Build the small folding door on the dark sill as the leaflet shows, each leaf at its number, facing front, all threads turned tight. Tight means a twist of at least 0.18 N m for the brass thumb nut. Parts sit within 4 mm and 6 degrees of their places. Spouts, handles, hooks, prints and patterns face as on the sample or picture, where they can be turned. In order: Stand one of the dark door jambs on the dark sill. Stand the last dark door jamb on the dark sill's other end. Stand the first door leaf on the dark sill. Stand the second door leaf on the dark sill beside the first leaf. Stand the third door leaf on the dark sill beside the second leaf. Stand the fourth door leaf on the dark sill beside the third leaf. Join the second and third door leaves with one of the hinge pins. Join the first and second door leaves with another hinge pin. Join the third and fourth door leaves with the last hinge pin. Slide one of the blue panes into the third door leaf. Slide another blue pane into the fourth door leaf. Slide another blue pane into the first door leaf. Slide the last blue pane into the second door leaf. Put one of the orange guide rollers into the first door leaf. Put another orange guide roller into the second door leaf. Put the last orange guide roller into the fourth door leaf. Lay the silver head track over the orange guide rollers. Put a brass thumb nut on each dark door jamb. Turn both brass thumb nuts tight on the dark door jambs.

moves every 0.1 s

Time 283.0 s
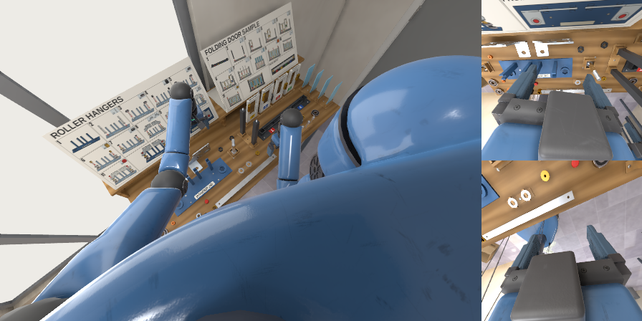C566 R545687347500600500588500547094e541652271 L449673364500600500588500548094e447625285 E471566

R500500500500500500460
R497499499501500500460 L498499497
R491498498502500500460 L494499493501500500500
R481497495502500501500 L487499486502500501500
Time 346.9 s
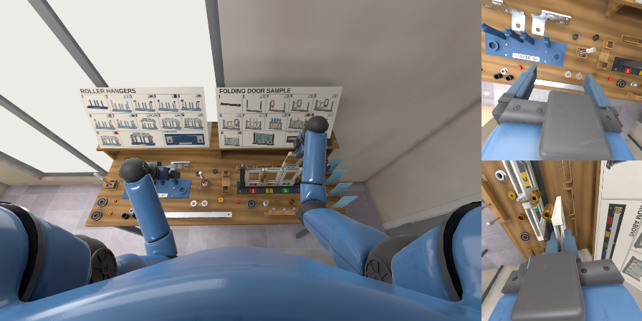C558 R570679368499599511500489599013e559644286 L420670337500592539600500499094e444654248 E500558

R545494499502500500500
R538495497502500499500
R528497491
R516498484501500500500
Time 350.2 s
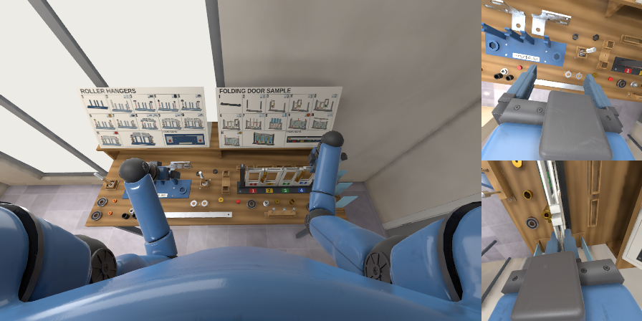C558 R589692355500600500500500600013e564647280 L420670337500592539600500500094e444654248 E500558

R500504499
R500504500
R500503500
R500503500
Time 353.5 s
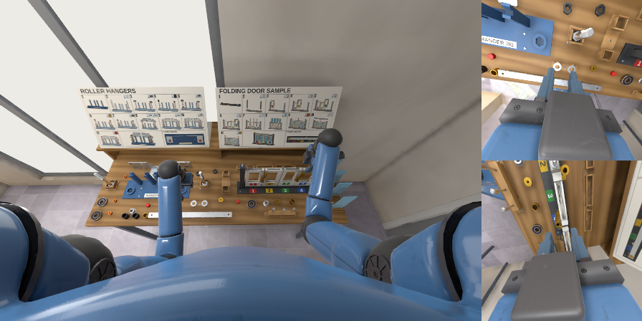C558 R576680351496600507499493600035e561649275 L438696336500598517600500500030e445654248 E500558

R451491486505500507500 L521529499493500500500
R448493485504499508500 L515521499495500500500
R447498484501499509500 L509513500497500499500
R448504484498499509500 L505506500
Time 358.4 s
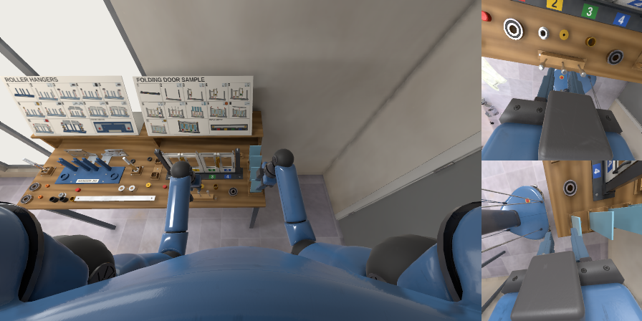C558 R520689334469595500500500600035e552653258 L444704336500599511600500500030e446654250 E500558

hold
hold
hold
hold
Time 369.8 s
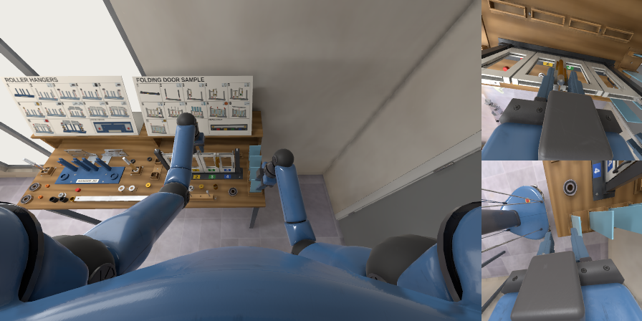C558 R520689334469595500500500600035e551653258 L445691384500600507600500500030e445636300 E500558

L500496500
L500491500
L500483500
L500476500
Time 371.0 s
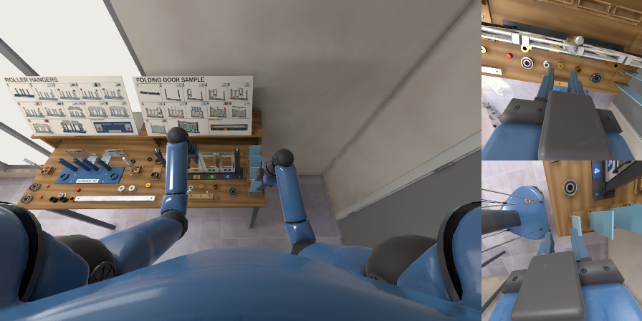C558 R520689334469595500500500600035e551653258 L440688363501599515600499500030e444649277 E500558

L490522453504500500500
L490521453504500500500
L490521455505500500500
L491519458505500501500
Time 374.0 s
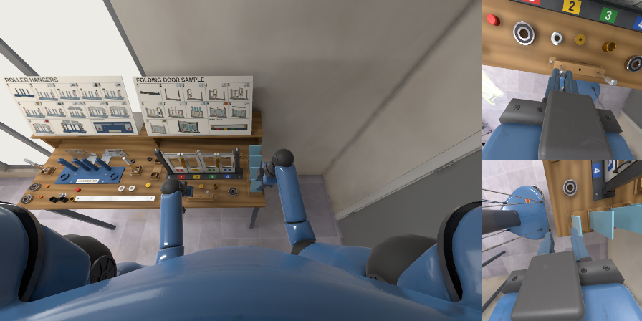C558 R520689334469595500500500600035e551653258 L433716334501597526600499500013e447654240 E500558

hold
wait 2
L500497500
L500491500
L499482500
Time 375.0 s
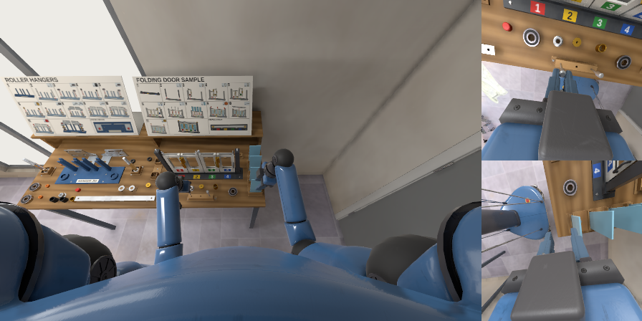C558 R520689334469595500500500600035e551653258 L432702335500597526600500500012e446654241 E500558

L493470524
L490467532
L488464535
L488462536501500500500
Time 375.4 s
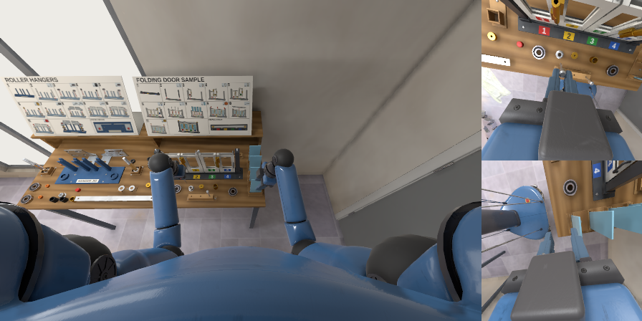C558 R520689334469595500500500600035e551653258 L428687347500597526600500500012e443654257 E500558

L488461536
L489462535
L490465532
L491472528
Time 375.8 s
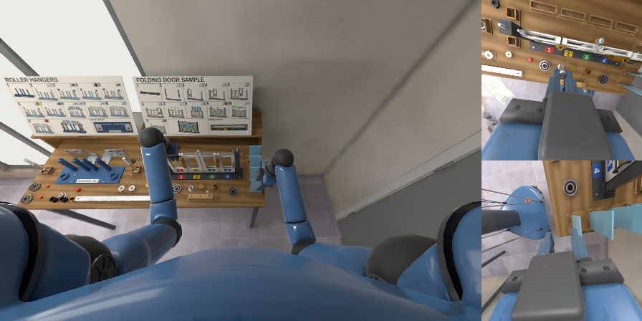C558 R520689334469595500500500600035e551653258 L423671363500596527600500500012e439649276 E500558

L494481523
L497492517
L499500512
L500503508
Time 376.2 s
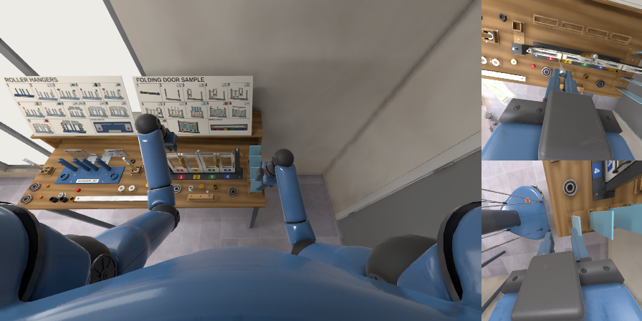C558 R520689334469595500500500600035e551653258 L421667371500596527600500500012e437645285 E500558

L500502503
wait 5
L500499500
hold
hold
hold
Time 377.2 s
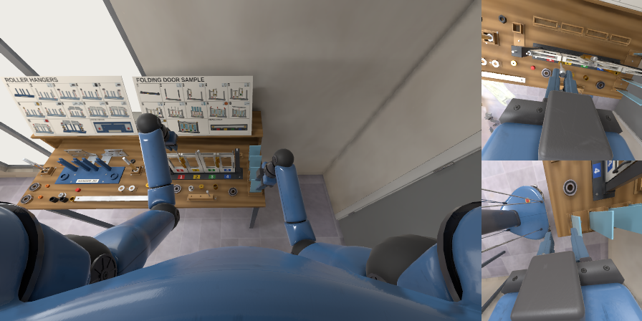C558 R520689334469595500500500600035e551653258 L421667372500596527600500500012e437645285 E500558

L500501500
L500502499
L500504499
L500505499
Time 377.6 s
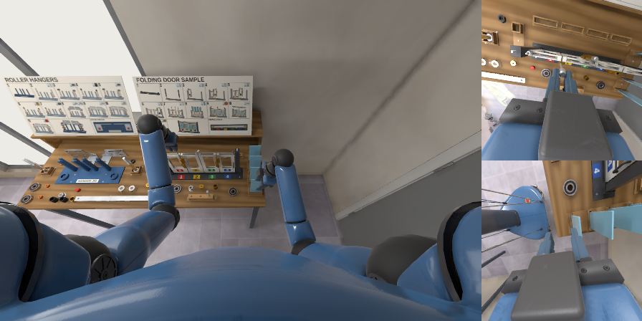C558 R520689334469595500500500600035e551653258 L421669372500596527600500500012e437645285 E500558

L500505499
L500504500
L500504500
L500504500
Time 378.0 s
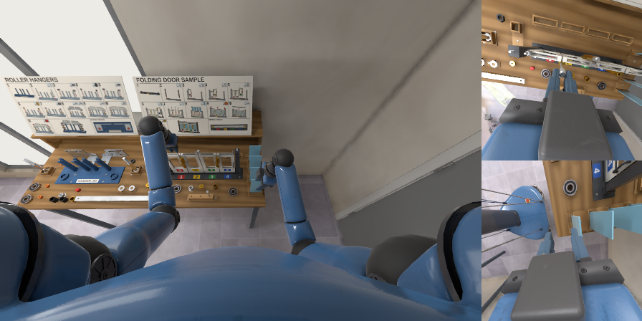C558 R520689334469595500500500600035e551653258 L421671372500596527600500500012e437645284 E500558

L500503500
hold
L500500499
hold
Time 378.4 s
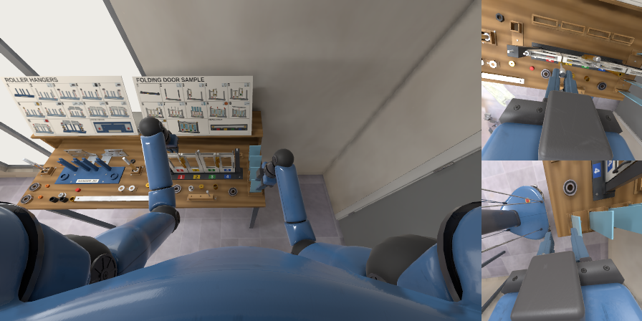C558 R520689334469595500500500600035e551653258 L421671372500596527600500500012e437646284 E500558

hold
hold
L500504500
L500510500
L500515499
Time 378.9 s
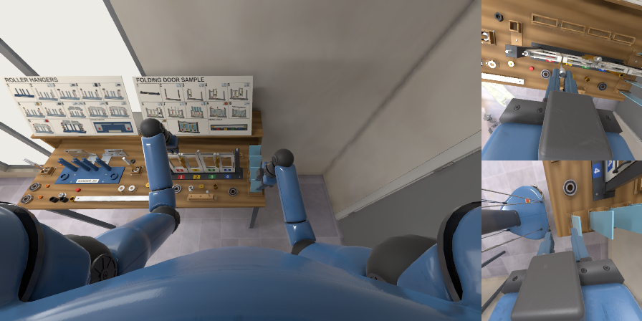C558 R520689334469595500500500600035e551653258 L421674372500596527600500500012e437646283 E500558

L500518499501500500500
L500519499
L500519499501500500500
L500519499
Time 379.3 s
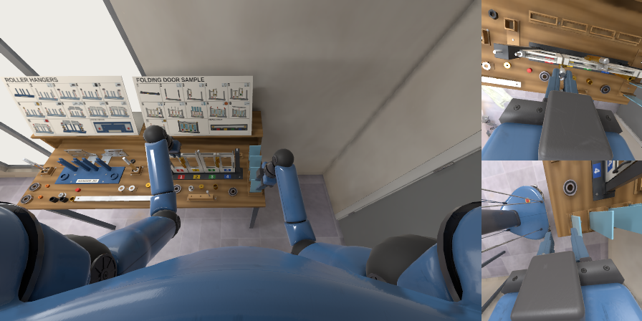C558 R520689334469595500500500600035e551653258 L421682372500596528600500500012e438647280 E500558

L501518499501500500500
L501516499
L500514500501500500500
L500510500
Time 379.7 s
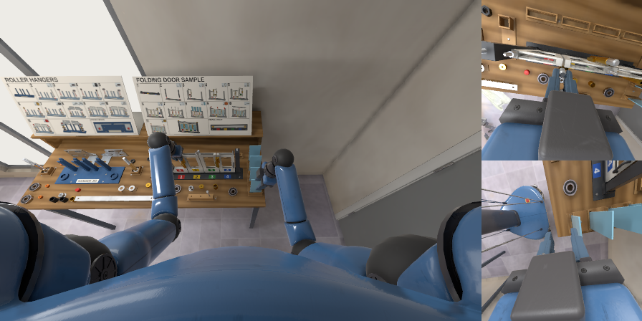C558 R520689334469595500500500600035e551653258 L421689371500596529600500500012e438648278 E500558

L500506499
L500503500
L500501500
hold
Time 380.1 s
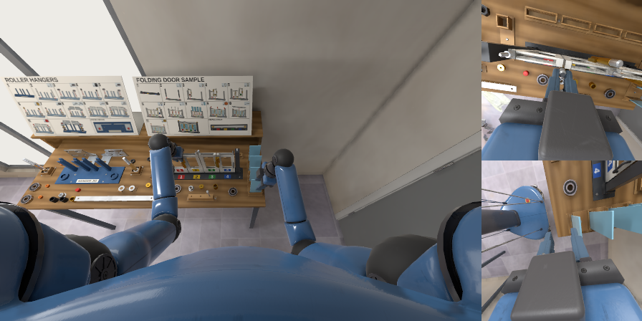C558 R520689334469595500500500600035e551653258 L421691371500596529600500500012e438648277 E500558

hold
L500500500500500500518
hold
hold
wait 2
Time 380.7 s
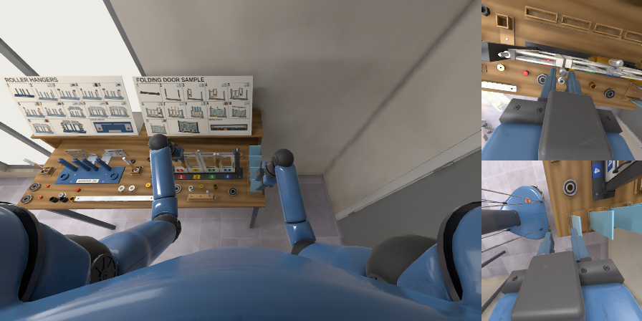C558 R520689334469595500500500600035e551653258 L421691371500596529600500500030e438648277 E500558

hold
L500499500
L500494499
L501489498
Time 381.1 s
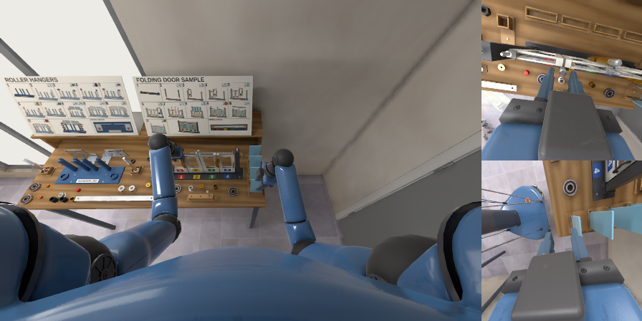C558 R520689334469595500500500600035e551653258 L421690371500596529600500500030e439648277 E500558

L503487495
L506488492
L511496486499500500500
L517505479
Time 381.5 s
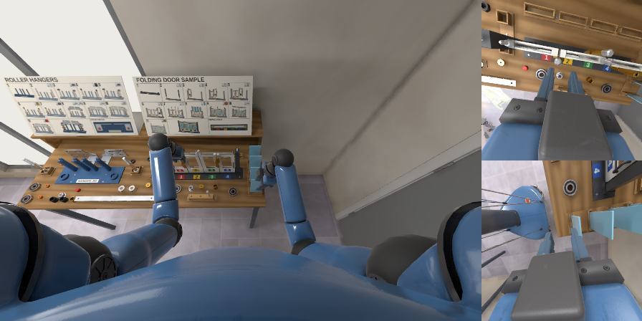C558 R520689334469595500500500600035e551653258 L425687366500596529600500500030e440649274 E500558

L525511472
L531515466499500500500
L533516463
L533516463
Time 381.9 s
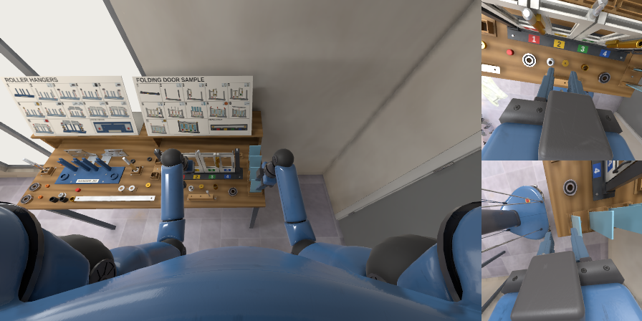C558 R520689334469595500500500600035e551653258 L438693351500596528600500500030e444653259 E500558

L533517463499500500500
L533518463
L531516466499500499500
L527515470
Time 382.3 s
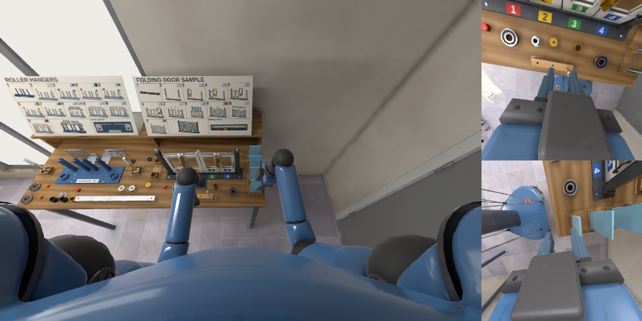C558 R520689334469595500500500600035e551653258 L452700336500596527600500501030e445654243 E500558

L520516479499501499500
L513520488
L507525498499500500500
L503527504
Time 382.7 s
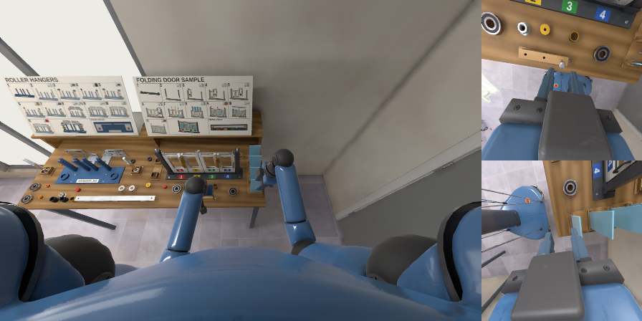C558 R520689334469595500500500600035e551653258 L457710332500597525600500500030e444654238 E500558

L500521506
L500514504
L500507501
hold
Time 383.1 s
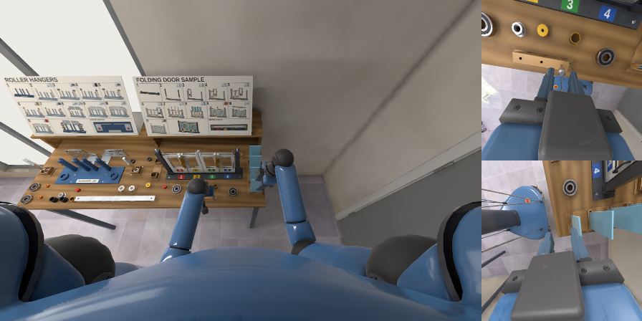C558 R520689334469595500500500600035e551653258 L457716333500597525600500500030e444654239 E500558

hold
hold
hold
hold
hold
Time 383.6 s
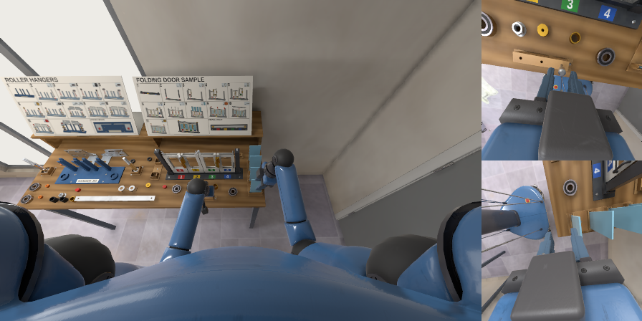C558 R520689334469595500500500600035e551653258 L457716333500597525600500500030e444654239 E500558

L500500500500500500470
hold
hold
hold
hold
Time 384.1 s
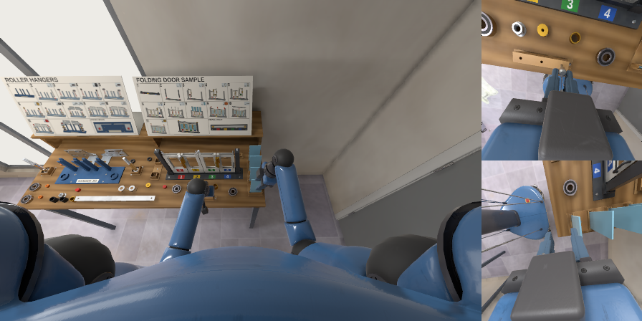C558 R520689334469595500500500600035e551653258 L457716333500597525600500500013e444654239 E500558

hold
L500497500
L500492500
L500484500
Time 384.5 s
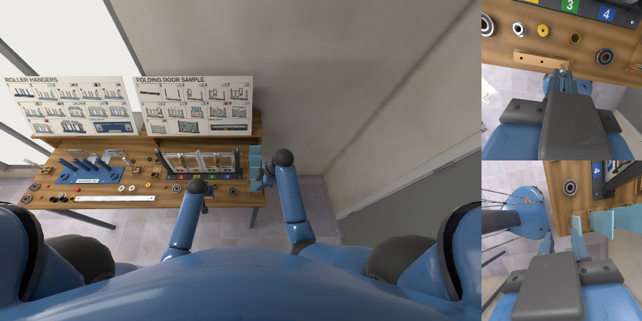C558 R520689334469595500500500600035e551653258 L457714333500597525600500500012e444654239 E500558

L500476499
L500472500501500500500
L501473502
L503474508
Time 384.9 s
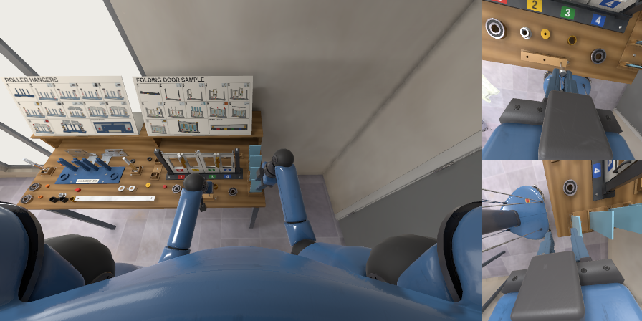C558 R520689334469595500500500600035e551653258 L458703333500596526600500500012e444654239 E500558

L505475517
L507473524
L509469530
L510466533
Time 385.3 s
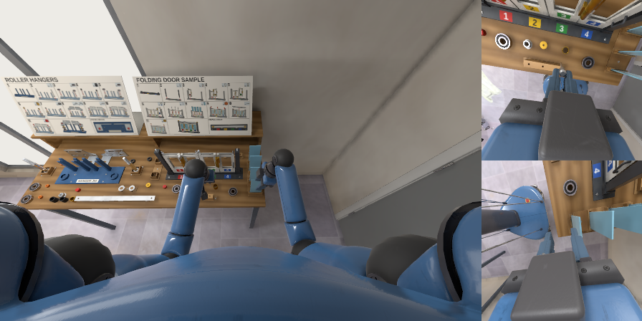C558 R520689334469595500500500600035e551653258 L461691343500596526600500500012e446654252 E500558

L510466533
L510465532
L510465532
L510467530
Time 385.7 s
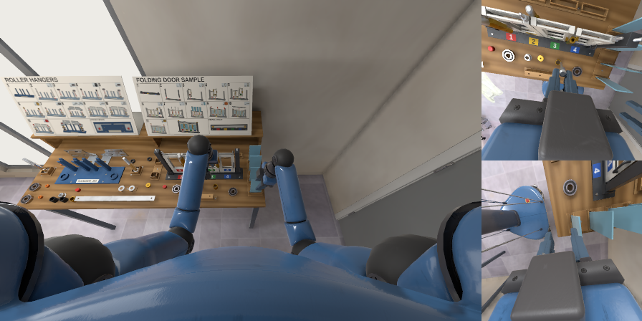C558 R520689334469595500500500600035e551653258 L465677356500597526600500500012e450651270 E500558

L508471527
L506478523
L504487519
L503496514
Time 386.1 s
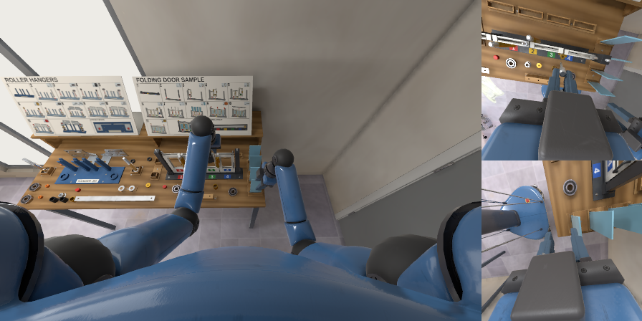C558 R520689334469595500500500600035e551653258 L468666368500597526600500500012e453646283 E500558

L501502511
L500503507
hold
hold
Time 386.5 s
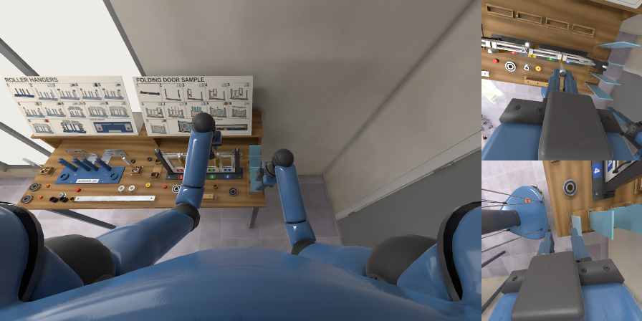C558 R520689334469595500500500600035e551653258 L468667371500597526600500500012e454645285 E500558

hold
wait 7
L500501499
L500502499
L500504499
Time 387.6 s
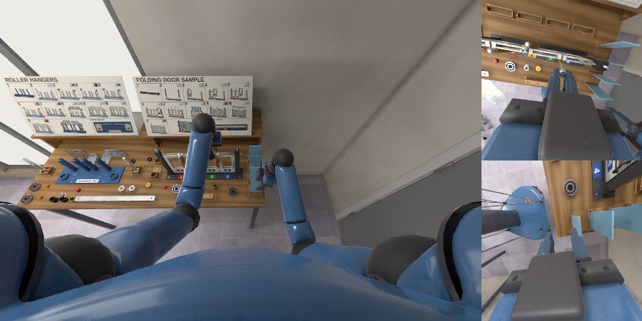C558 R520689334469595500500500600035e551653258 L468667371500596526600500500012e454645285 E500558

L500505499
L500505500
L500505500
L500504500
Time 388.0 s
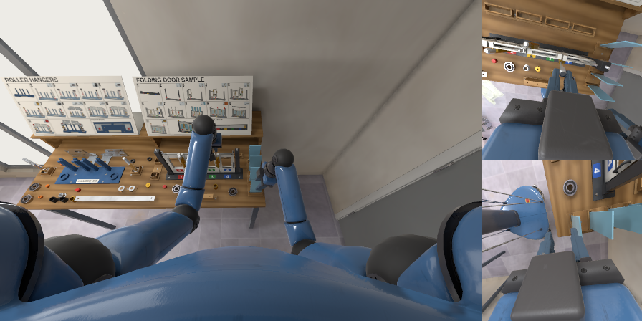C558 R520689334469595500500500600035e551653258 L468670371500597526600500500012e453645284 E500558

L500504500
hold
L500501499
hold
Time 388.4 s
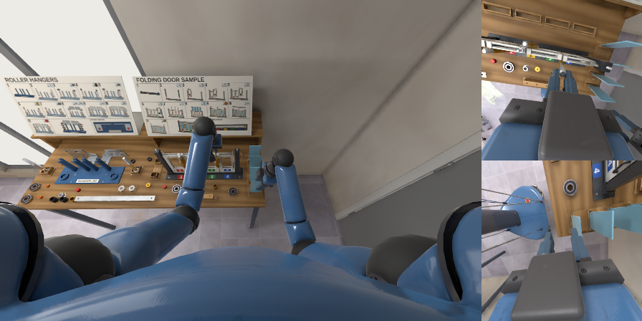C558 R520689334469595500500500600035e551653258 L468671371500597526600500500012e453646284 E500558

hold
hold
L500504500
L500510500
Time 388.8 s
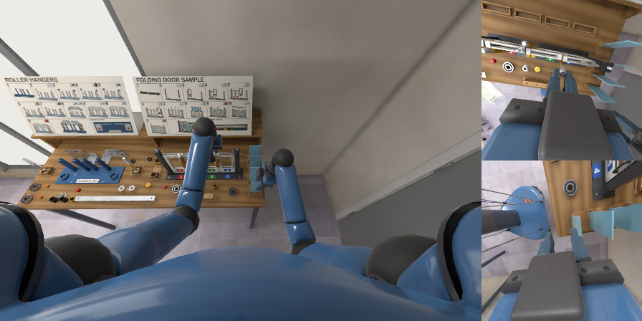C558 R520689334469595500500500600035e551653258 L468673371500597526600500500012e453646283 E500558

L500515499
L500518499501500500500
L500519499
L500519499501500500500
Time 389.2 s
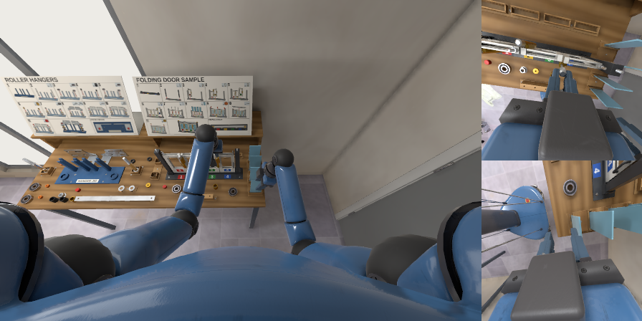C558 R520689334469595500500500600035e551653258 L468681371500596527600500500012e453647280 E500558

L500519500
L500519499501500500500
L500516499
L500513499
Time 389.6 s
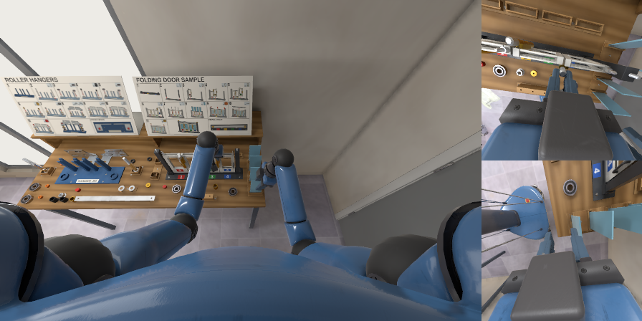C558 R520689334469595500500500600035e551653258 L468688371500596528600500500012e452648278 E500558

L500509500
L500507499
L500504499
hold
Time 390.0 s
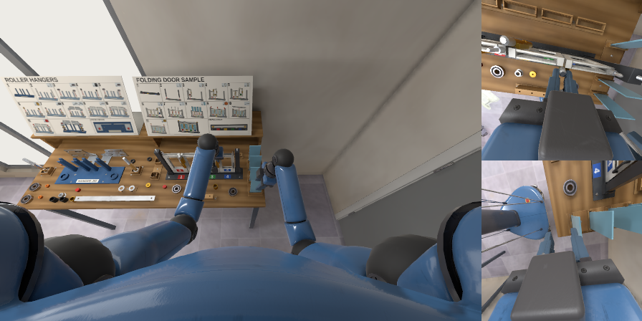C558 R520689334469595500500500600035e551653258 L468691371500596528600500500012e452649277 E500558

hold
R500500500500500500488 L500499500500500500518
hold
hold
hold
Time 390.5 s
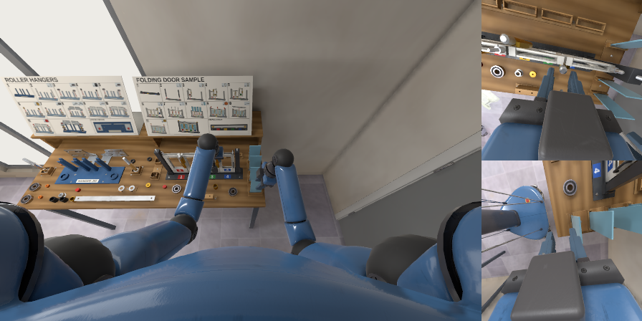C558 R520689334469595500500500600024e551653258 L468691371500596528600500500030e452648277 E500558

hold
hold
L500499500
R500499504 L500495499
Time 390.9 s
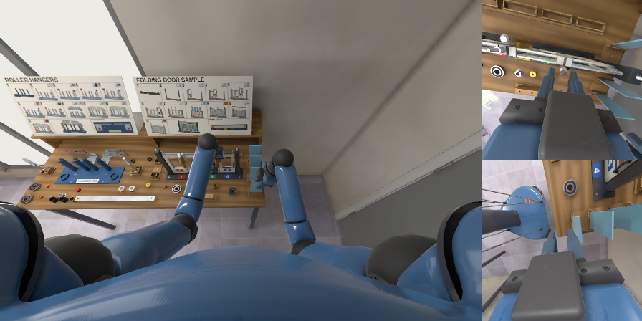C558 R520689334469595500500500600023e551653258 L468691371500596528600500500030e452648277 E500558

R501499509500500499500 L500490498
R501499516500500497500 L498486496500502500500
R501500520500500497500 L494485494500504501500
R501504519500500497500 L489488491500509503500
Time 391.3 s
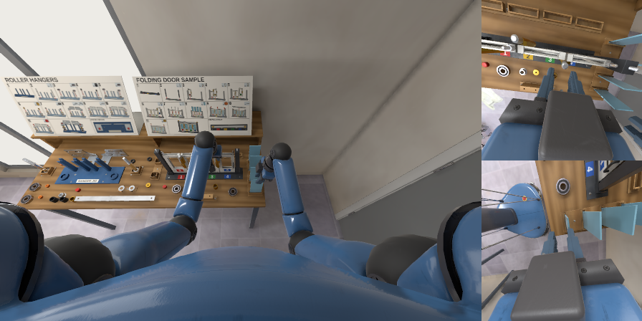C558 R521689341473596500500500600023e550652264 L467685369500596528600501495030e451649276 E500558

R501510515 L484491488501514505500
R500517508501500499500 L479492486501518507500
R500520503 L476492483501521508500
R500517500 L475492482502522508500
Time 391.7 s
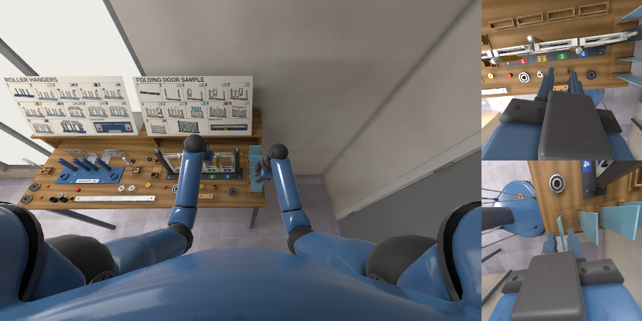C558 R521697345474597500500500600023e549651267 L457681362499595531594512467030e449651270 E500558

R501511500 L475492482501522508500
R501505499 L475492482501522508500
R500501500 L474493483501521508500
L474493483501521508500
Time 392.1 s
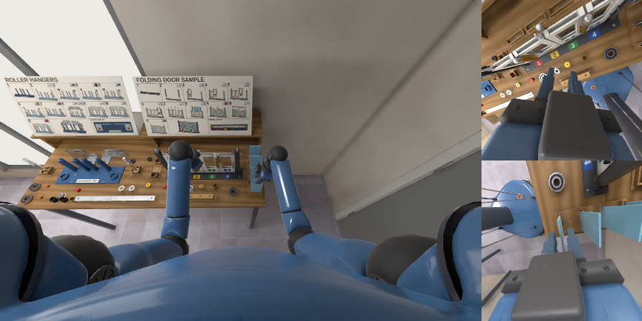C558 R521699345474597500500500600023e550652266 L446678355498594533576523439030e446653262 E500558

L475492482501522508500
L475492482501522508500
L475492483502522508500
L475492483502522508500
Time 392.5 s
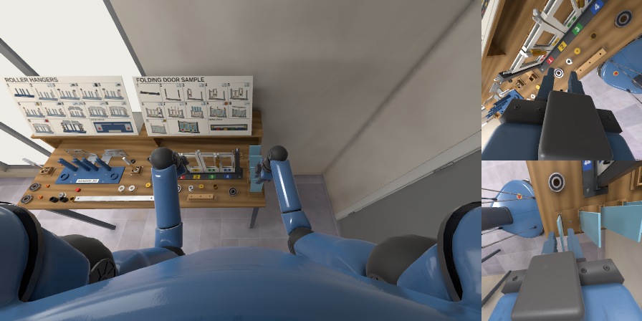C558 R521699345474597500500500600023e550652267 L435674347499593536549532419030e444654255 E500558

L475493482501522509500
L475493483501522509500
L476493483501521508500
L479493485501519507500
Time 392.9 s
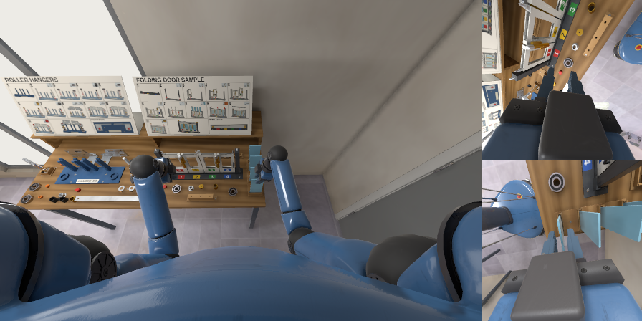C558 R521699345474597500500500600023e550652266 L424671339500592538516538409030e444654250 E500558

L482494487501516506500
L487496491501511504500
L493498495500506503500
L497499498
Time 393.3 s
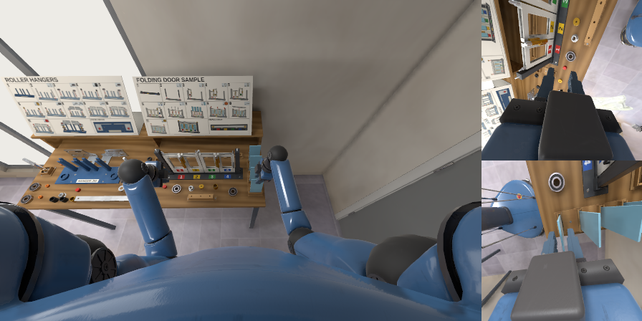C558 R521699345474597500500500600023e550652267 L419670336500592539500539408030e445654248 E500558

L499499499500501500500
L500499500
hold
hold
L500500500
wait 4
R500500500500500500476
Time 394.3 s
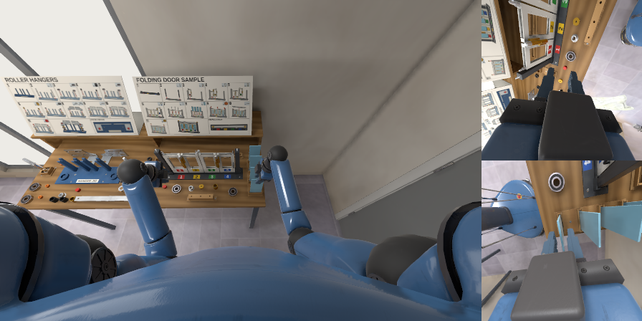C558 R521699345474597500500500600023e550652266 L419670336501592539500539408030e445654248 E500558

hold
hold
hold
hold
hold
